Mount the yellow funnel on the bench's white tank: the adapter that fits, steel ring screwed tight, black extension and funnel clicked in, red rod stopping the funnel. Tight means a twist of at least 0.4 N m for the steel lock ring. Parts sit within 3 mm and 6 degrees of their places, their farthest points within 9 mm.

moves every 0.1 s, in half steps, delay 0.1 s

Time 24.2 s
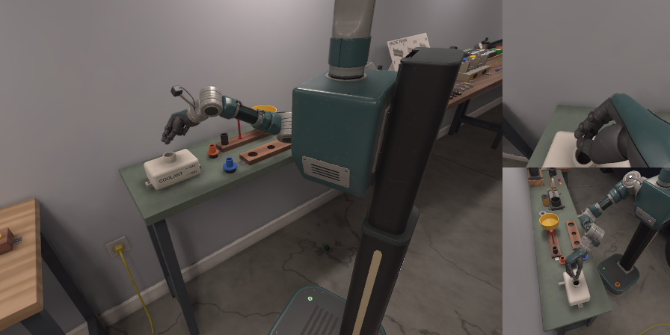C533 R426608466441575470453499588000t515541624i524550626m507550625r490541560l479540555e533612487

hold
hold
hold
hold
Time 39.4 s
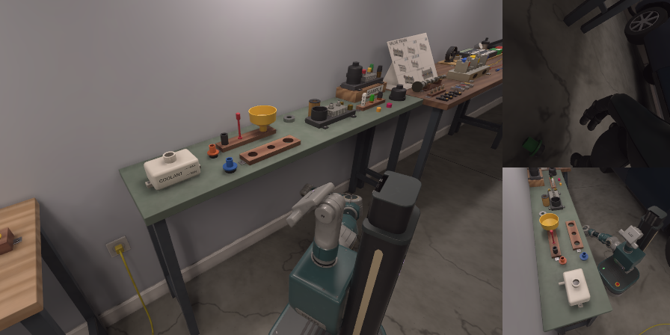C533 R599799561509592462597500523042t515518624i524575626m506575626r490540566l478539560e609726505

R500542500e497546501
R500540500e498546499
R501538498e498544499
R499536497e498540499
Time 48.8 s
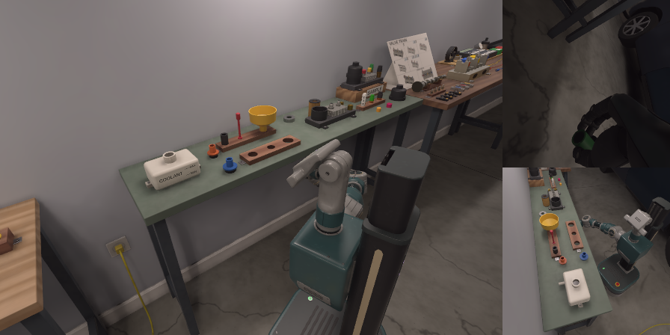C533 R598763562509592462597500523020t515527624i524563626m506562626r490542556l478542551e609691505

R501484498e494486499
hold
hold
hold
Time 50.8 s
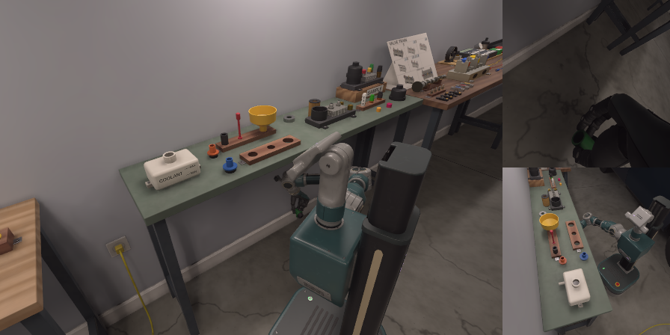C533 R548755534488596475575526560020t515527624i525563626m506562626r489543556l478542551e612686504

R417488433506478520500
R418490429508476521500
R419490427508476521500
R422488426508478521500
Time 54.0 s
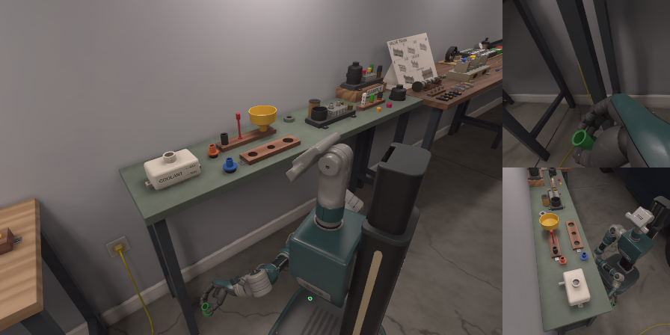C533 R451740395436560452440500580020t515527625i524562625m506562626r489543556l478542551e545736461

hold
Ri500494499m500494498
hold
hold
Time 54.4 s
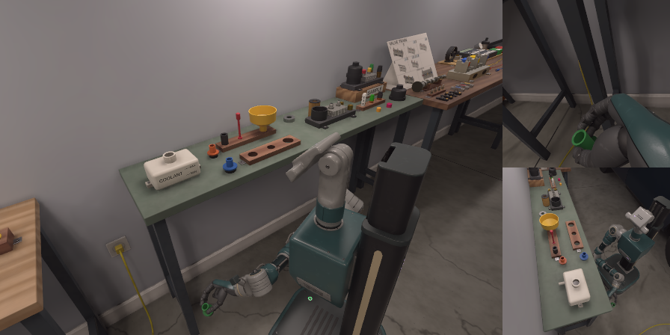C533 R451741395436560452440500580020t515527624i524563626m506562626r489543556l478542551e545736461

R500500500
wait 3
R500498500
R500494500e502492501
R501486498e502484501
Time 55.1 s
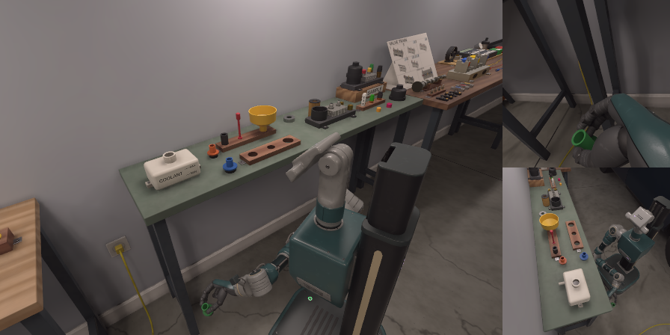C533 R451740395436560452440500580020t515527624i525562626m506562626r489543556l478542551e545736461

R501478498e502478501
R501474498e500474500
R500466500e500466500
R501460498e501460503
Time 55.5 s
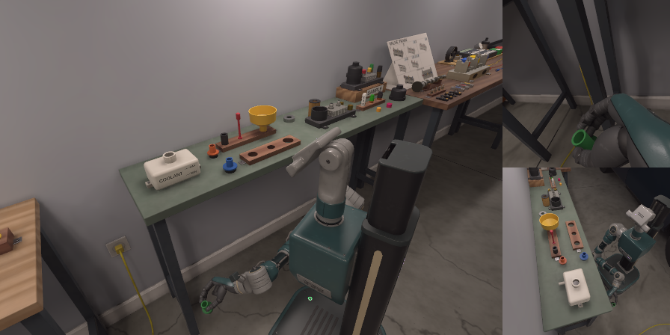C533 R451736395436560452440500580020t515527624i525562626m506562626r489543556l478542551e546731461

R501454498e499456502
R501450498e498456499
R500448500e498456499
R500452500e500456500
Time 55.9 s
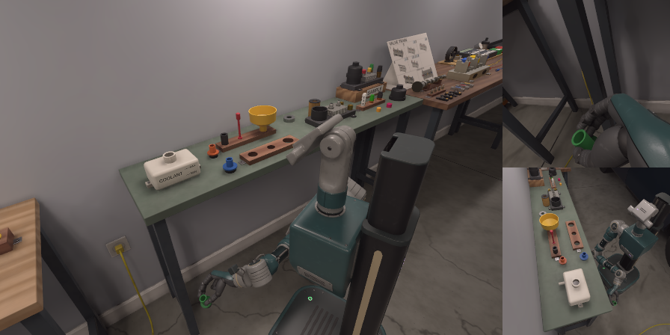C533 R451726395436560452440500580020t515527624i525562626m506562626r489543556l478542551e545722461

R500454500e500456500
R501458498e500456500
R501456498e500456500
R501456498e500456500
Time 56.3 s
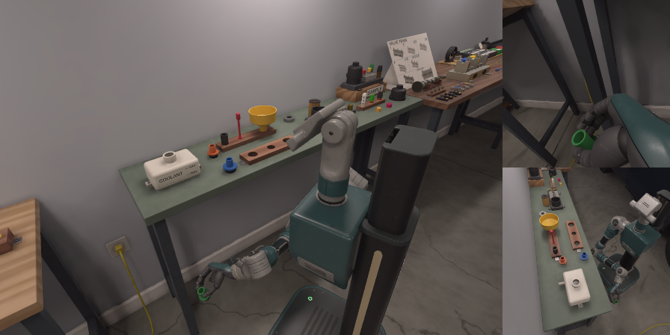C533 R451716395436560452440500580020t515527624i525562626m506562626r489543556l478542551e545713461

R501454498e500456500
R501456498e500456500
R501458498e500456500
R501458498e500456500
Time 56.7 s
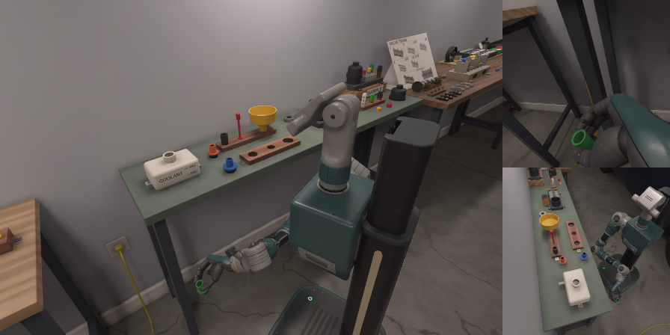C533 R452706395436560452440500580020t515527624i525562626m506562626r489543556l478542551e545703461

R500458500e502456501
R500456500e500456500
R501458498e500458500
R501458498e500458500
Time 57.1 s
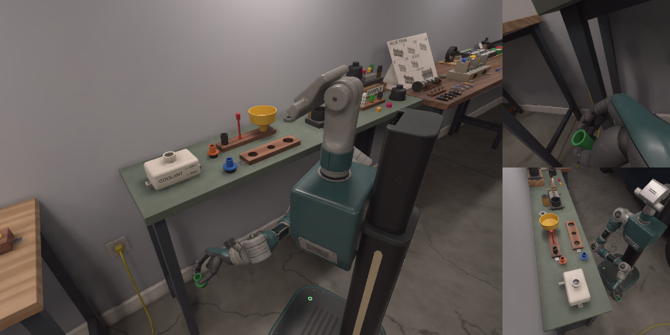C533 R452697395436560452440500580020t515527624i525562626m506562626r489543556l478542551e545694461

R501456498e500458500
R501456498e500458500
R501460498e500458500
R499458497e499458502
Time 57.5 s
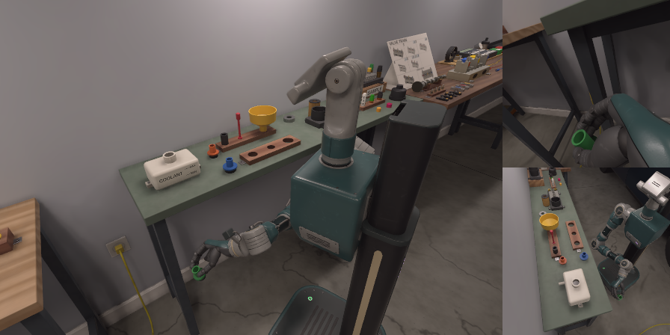C533 R452688395436560452440500580020t515527624i525562626m506562626r489543556l478542551e545685461

R500458500e500458500
R501458498e500458500
R501458498i498493498e500458500
R501458498e500458500
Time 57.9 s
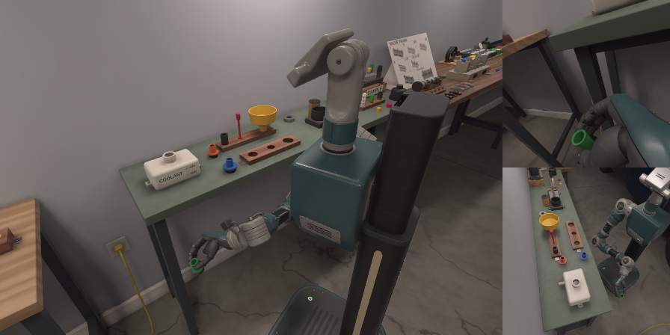C533 R452679395436560452440500580020t515527624i525562626m506562626r489543556l478542551e545676461

R501458498e500458500
R501460498e502458501
R501458498e500458500
R501458498e499458502
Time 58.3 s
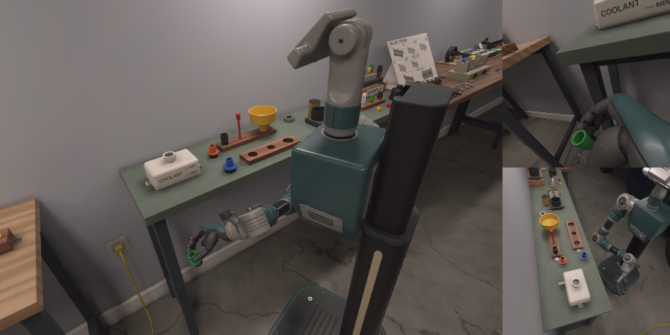C533 R452670395436560452440500580020t515527625i524562626m506562626r489543556l478542551e545667461

R501458498e499458502
R499458497e500458500
R500456500e500458500
R501460498e502458501
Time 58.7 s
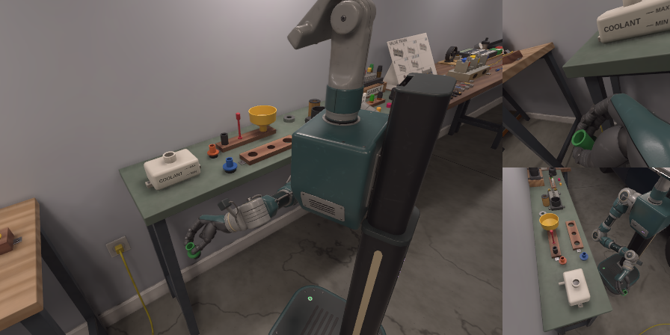C533 R451661395436560452440500580020t515527625i524562626m506562626r489543556l478542551e545658461

R501460498e502458501
R501456498e500458500
R501456498e500458500
R501458498e500458500
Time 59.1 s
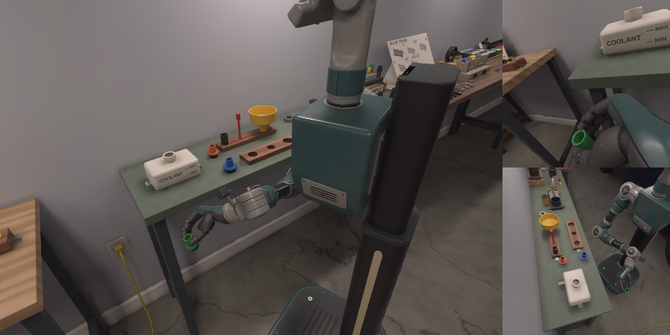C533 R452652395436560452440500580020t515527625i524562626m506562626r489543556l478542551e545649461

R501462498e502458501
R501468498e504458502
R501474498e504464502
R501480498e501474503
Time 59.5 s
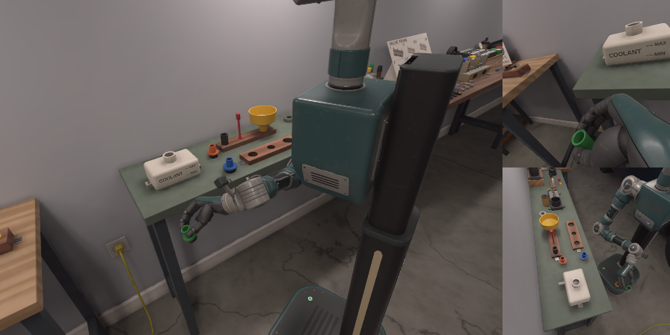C533 R452644395436560452440500580020t515527625i524562626m506562626r489543556l478542551e546640461

R501486498e499486502
R499492497e500494500
Re500498500
hold
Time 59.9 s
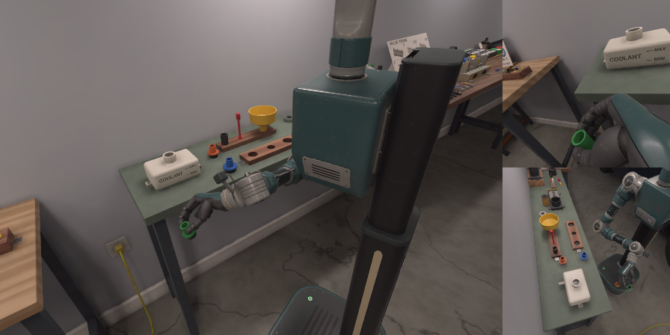C533 R451641395436560452440500580020t515527625i524562626m506562626r489543556l478542551e546636461

R501498498
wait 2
R499488502499502502500
R498476508
R494452517498504504500
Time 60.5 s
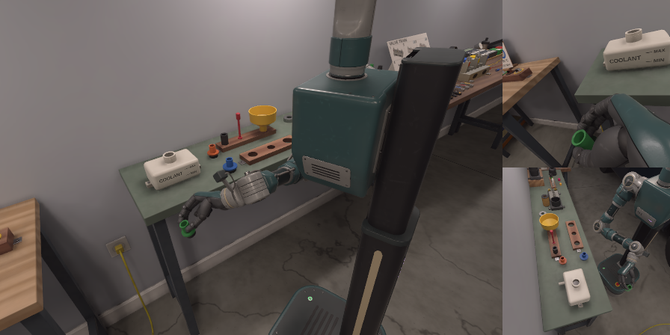C533 R451639396436559452440500580020t515527625i524562626m506562626r489543556l478542551e546636461

R489430528497508505500e478488510
R487416538497510507500e472484513
R483414547497512507500e473482516
R481420555496512509500e475480519
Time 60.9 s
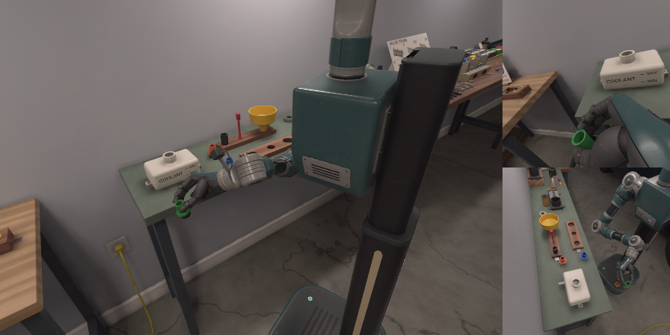C533 R449624403431556455445500584020t515527625i524562626m506562626r489543556l478542551e542634463

R478428562498512510500e481480526
R474440574498512510500e489480533
R471450581496512509500e498480537
R468464587496512509500e508480539
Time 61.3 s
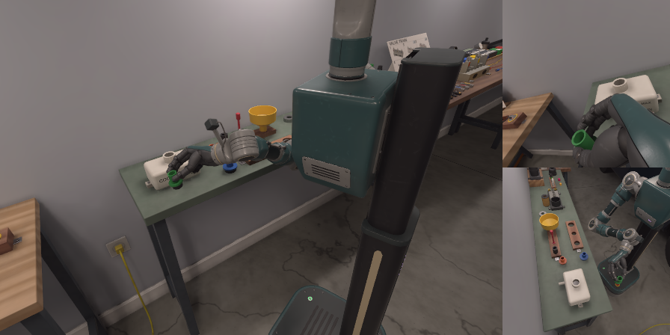C533 R443610418423550460453498588020t515527625i524562626m506562626r489543556l478542551e538629469

R469476591496512509500e515482540
R469486591497512507500e520484538
R468492593498510508500e521484536
R466494592498510508500e520486533
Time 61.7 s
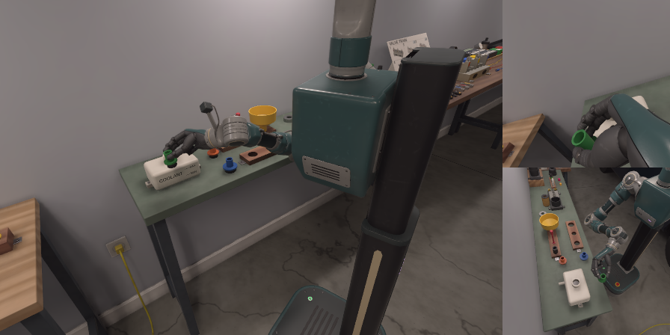C533 R436605439417544465460499592020t515527625i524562626m506562626r489543556l478542551e541625477

R467498595497512507500e517486530
R469500591497512507500e514486526
R469502585497510507500e514488522
R478512561497506505500e513496510
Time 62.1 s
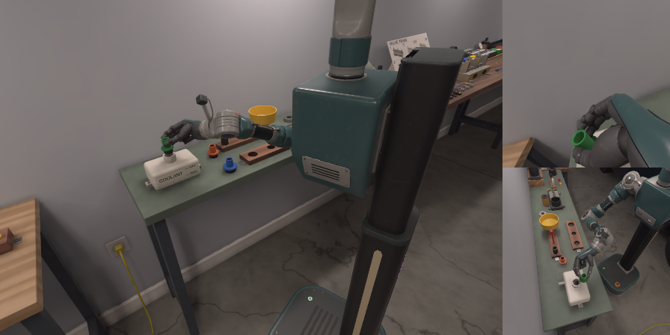C533 R428605459413539471468499595020t515527625i524562626m506562626r489543556l478542551e544622484

R491522529498504504500e513504501
R498522508
hold
hold
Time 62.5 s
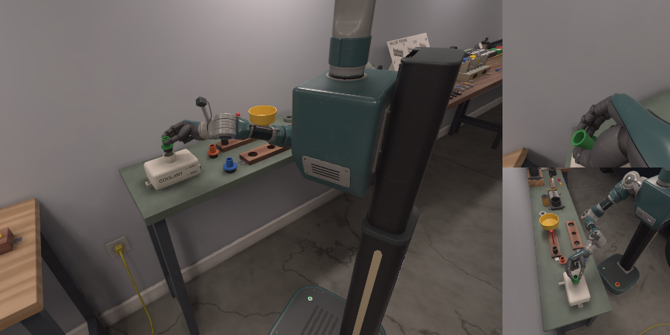C533 R426608466411536472470500595020t515527625i524562626m506562626r489543556l478542551e547622485

hold
hold
hold
R501498494
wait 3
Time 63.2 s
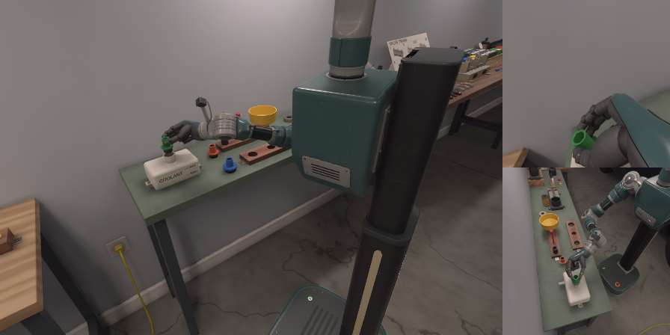C533 R426608466411536472470500595020t515527625i524562626m506562626r489543556l478542551e547622485

R500506496502500501500
R501512494
R501516494502500501500
R500514496
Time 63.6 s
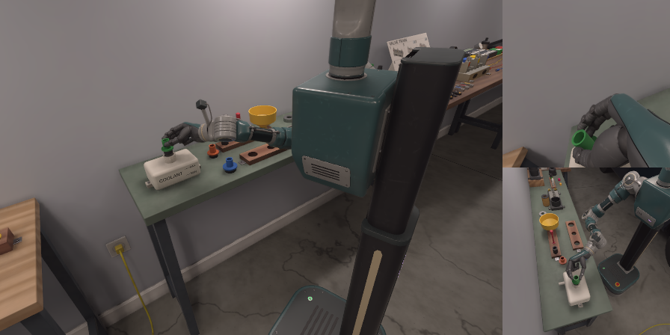C533 R426610465411536472470499595020t515527625i524562626m506562626r489543556l478542551e547623484

R501516498
R501518498
R501520498
R500516496
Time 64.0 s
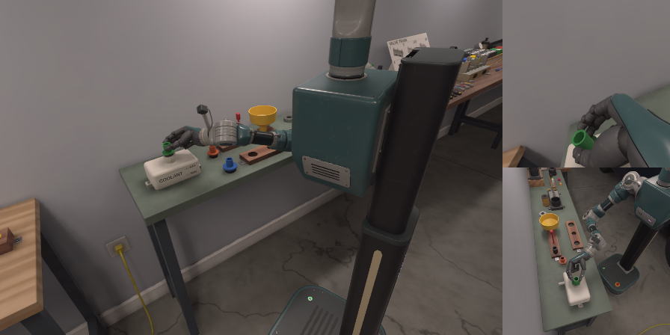C533 R426614465411536473470498595020t515527625i524562626m506562626r489543556l478542551e549625483

R500508496
R501502498
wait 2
Rt500509498i499495498m500496498
R499500497500498500500t500503499i500498499m500499499
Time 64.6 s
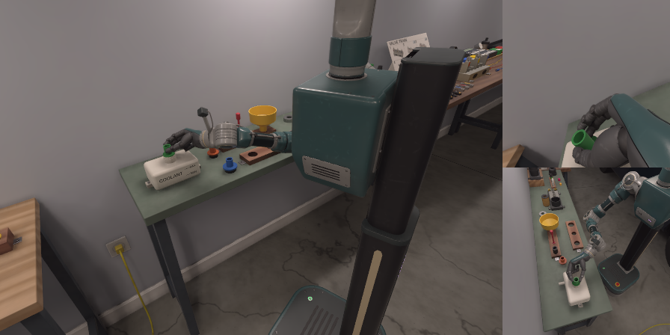C533 R426616465411536473470498595020t515527625i524562626m506562626r489543556l478542551e549626482

R499498497500496500500t500499500i500501500m500501500
R501496498t500499500i500501500m500501500
R505488498t500498500i500502500m500502500
R512476499t500498500i500502500m500502500e503488517
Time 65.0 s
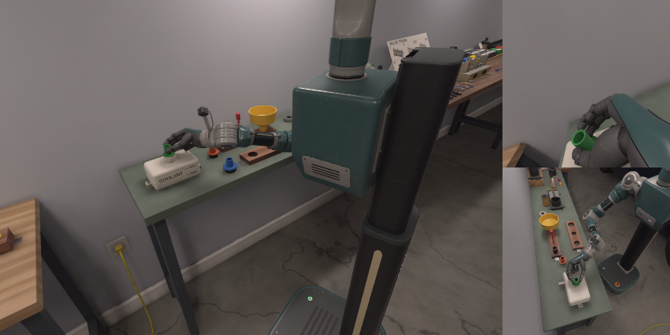C533 R426615465411536471468499595024t515525625i524564626m506564626r489543556l478542551e550625483

R521460503t500495500i500507500m500507500r500499501l500499501
R528450506t500493500i500510500m500510500r500500503
R524456505501498498500t500496500i500508500r500499504l500499504
R515470500r501497505
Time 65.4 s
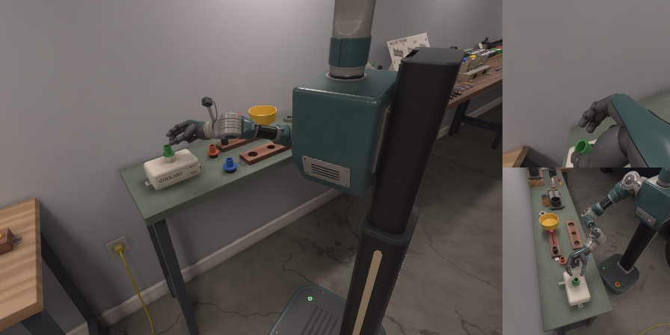C533 R431607467411536471468498595038t515519625i524573626m506572626r490542558l478541552e551622487

R507486499r500498506l501499506
Rr500499505
R501498498i500499500l501499504
Rr500500502
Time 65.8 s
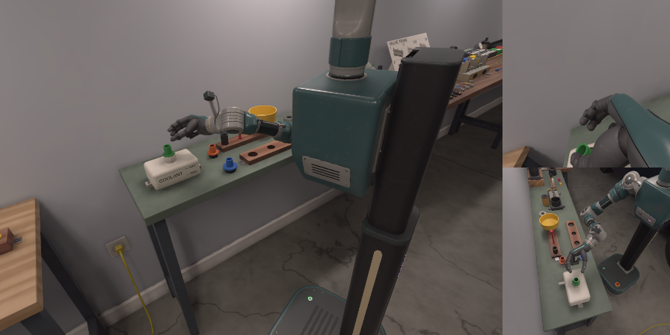C533 R432604467412537470468499595041t515519625i524575626m506575626r490540565l478539558e551621488

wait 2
R510492507501502498500t500495500i500505500m500505500
R524482520503502495500t500490500i500511500m500510500e512480526
R543468540504502486500t500486500i500514500m500513500e525462547
R559460558504504482500t500490500e536450556
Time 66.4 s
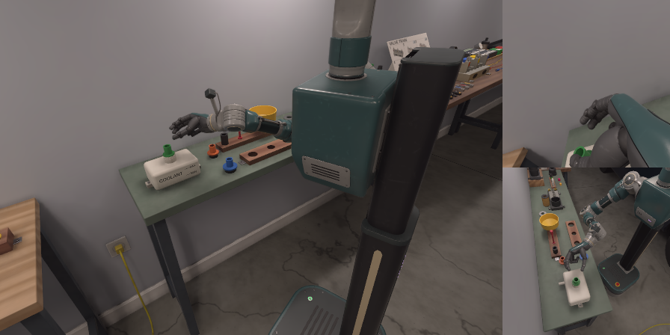C533 R434603469412539471468499595050t515514625i524579626m506580626r490540566l479539559e553619491

R568458567503504479500e546444557
R574464570504504478500e554440554
R575468570505504476500e559440548
R574474572505504476500e565440541
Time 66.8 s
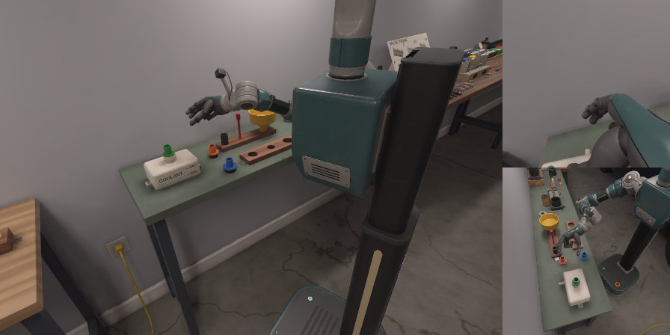C533 R448595484418552475472501596069t515505625i524589626m506589626r490540566l479539559e562608502

R574480574505504476500e570442535
R574488574505504476500e575444528
R574490574504506478500e577444520
R575494575504506478500
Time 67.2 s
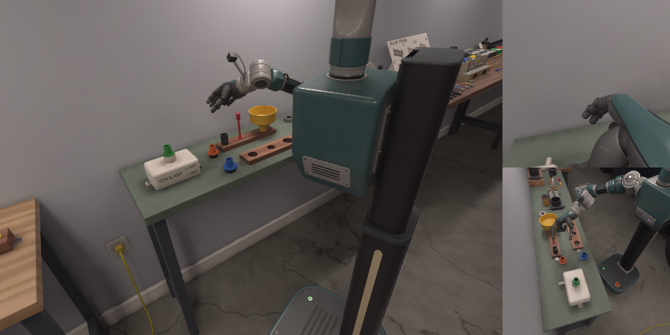C533 R465591500428566480475502597069t515504625i524589626m506589626r490540566l479539559e577596510

R575500575506504478500
R574506574507504477500
R574508574505506476500
R574510574504506478500
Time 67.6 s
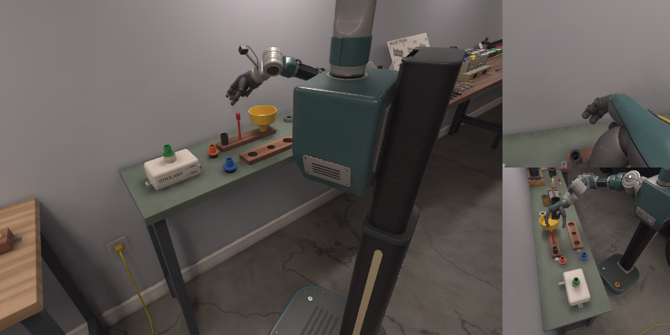C533 R482592518439578485479503598069t515504625i524589626m506589626r490540566l479539559e593585512

R574514574504504478500
R574516574504504478500
R572520573504506478500
R572522573506506478500
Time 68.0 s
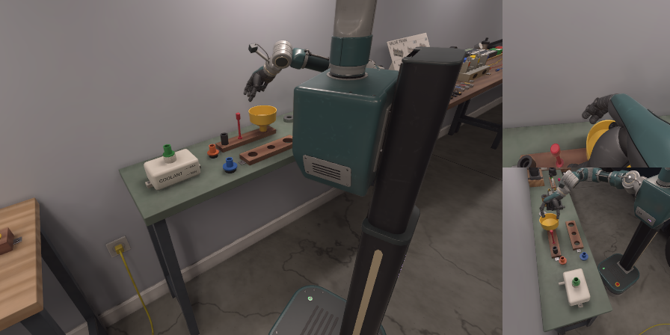C533 R498595534452587488483504598069t515504625i524589626m506589626r490540566l479539559e606575510

R570526572506506478500
R571528571504504478500
R569534570504504478500
R569540570507506477500
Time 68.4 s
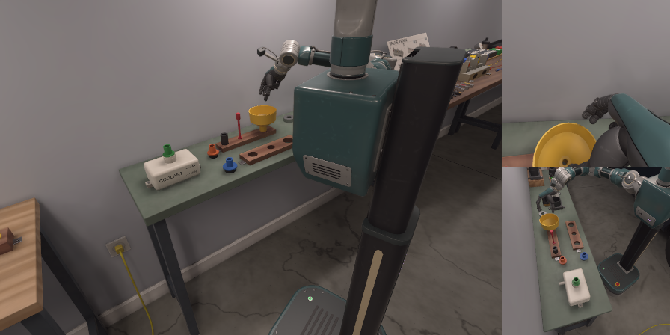C533 R514601551467594493487503599069t515504625i524589626m506589626r490540566l479539559e613568507

R566548566507506477500
R563552564504506478500
R560560561504506478500
R556566559506506478500
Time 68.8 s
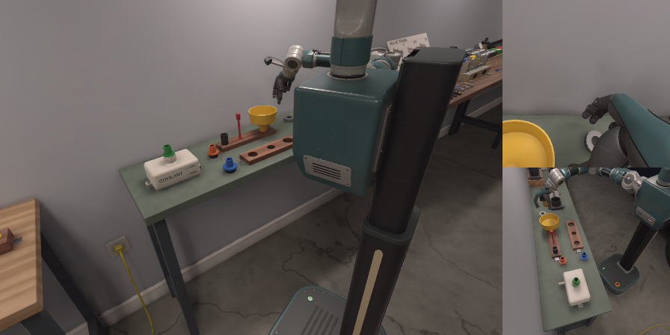C533 R529612566483598496492502600069t515504625i524589626m506589626r490540566l479539559e615567506

R551572552505504480500
R543572544504504482500
R528558526
R514542509503502495500
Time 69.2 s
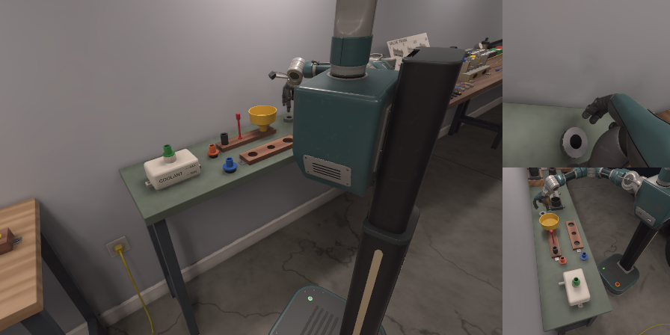C533 R541627578498600499495501600069t515504625i524589626m506589626r490540566l479539559e613572507

R504520500
hold
hold
hold
